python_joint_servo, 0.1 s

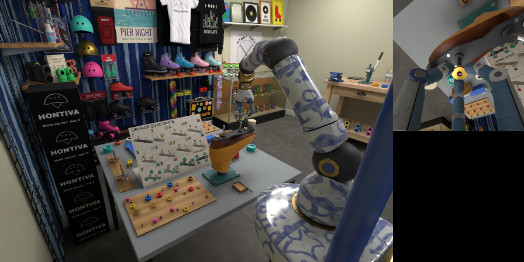R joints -9 36 -37 80 22 72 -62, 562 -138 1066, 0 0 -100, 85 52 0, 21, tips 0 -17 147, 16 11 147, -17 10 146. Torso joints 570. Base. Camera -149 567 1424, 78 -48 -40, -52 -85 0
arm.servo_j([-0.150, 0.624, -0.654, 1.393, 0.386, 1.252, -1.082])
arm.gripper.move(0.021)
arm.move_thumb(0.000, -0.017, 0.147)
arm.move_index(0.016, 0.011, 0.147)
arm.move_middle(-0.017, 0.010, 0.146)
torso.move(0.570)
base.move(0.000, 0.000, 0.000)

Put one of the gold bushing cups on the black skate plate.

arm.servo_j([-0.145, 0.633, -0.649, 1.393, 0.391, 1.243, -1.085])
arm.gripper.move(0.006)
arm.move_thumb(0.000, -0.008, 0.144)
arm.move_index(0.006, 0.005, 0.142)
arm.move_middle(-0.008, 0.005, 0.143)
